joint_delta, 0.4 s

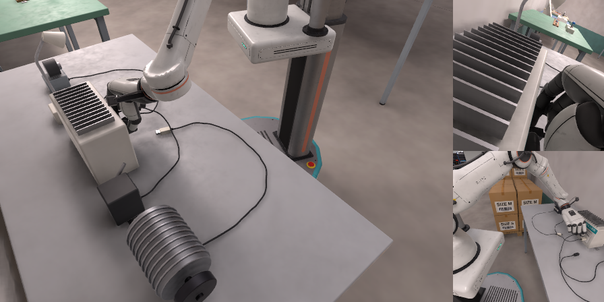R joints -48 56 74 -77 88 122, 644 352 903, 31 -9 -94, 33 -92 20, 0, tips 18 53 153, 27 82 157, 9 64 89, -14 62 79, -31 59 72. Torso joints 591. Base. Camera 543 1060 1457, -20 -67 -71, -96 29 0

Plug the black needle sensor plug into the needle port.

R494456589575396569500t504508497i501490495m500500500r500499500l501500500 B500500500
